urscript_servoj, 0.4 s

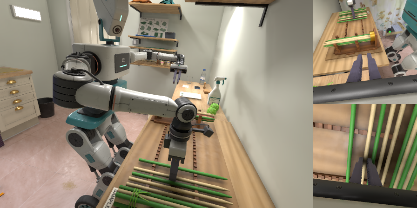R joints 88 59 -97 81 -90 81 -158, 509 -406 37, 0 0 -100, -1 -100 0, 13. L joints 102 75 -102 87 -32 81 -84, 441 282 217, -2 -82 -58, -100 3 0, 16. Torso joints 308. Base. Camera 495 -810 467, -16 91 -38, 98 20 8
servoj([1.5353, 1.0301, -1.7010, 1.4093, -1.5663, 1.4099, -2.7506]) # right
rq_move(228) # right
servoj([1.7803, 1.3063, -1.7888, 1.5203, -0.5654, 1.4151, -1.4743]) # left
rq_move(223) # left
set_torso([0.308])
set_base([0.000, 0.000, 0.0000])

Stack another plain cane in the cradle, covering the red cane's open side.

servoj([1.5359, 1.0294, -1.7004, 1.4083, -1.5661, 1.4113, -2.7467]) # right
rq_move(236) # right
set_base([0.000, 0.000, 0.0001])
